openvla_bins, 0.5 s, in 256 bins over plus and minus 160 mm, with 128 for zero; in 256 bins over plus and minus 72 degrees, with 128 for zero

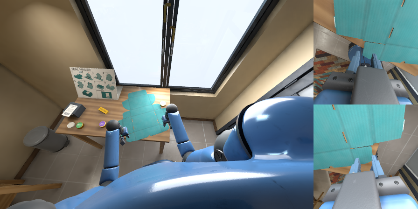R 84 166 877, -8 60 80, 95 -20 24, 36. L -244 253 814, 9 55 83, 95 -30 10, 36. Base. Camera 861, 0 -57 -82

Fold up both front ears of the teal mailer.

133 132 144 129 128 128 97 133 133 145 129 128 128 97 128 128 128
